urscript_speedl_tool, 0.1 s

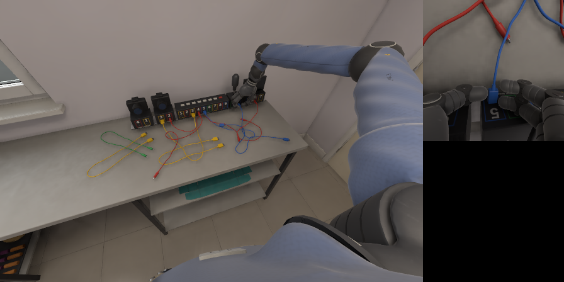R 184 673 890, -24 97 10, -92 -19 -33, 16, tips 0 -20 158, 15 19 160, -15 18 160. Base. Head -19 49. Camera 714, 0 76 65, 100 0 0

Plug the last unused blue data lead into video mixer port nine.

speedl(in_tool([0.007, 0.013, -0.029, 0.00, 0.00, 0.00]), a=5)
rq_move(229)
set_thumb([0.000, 0.000, 0.000])
set_index([0.000, 0.000, 0.000])
set_middle([0.000, 0.000, 0.000])
set_base([0.000, 0.000, 0.00])
set_head([0.00, 0.00])
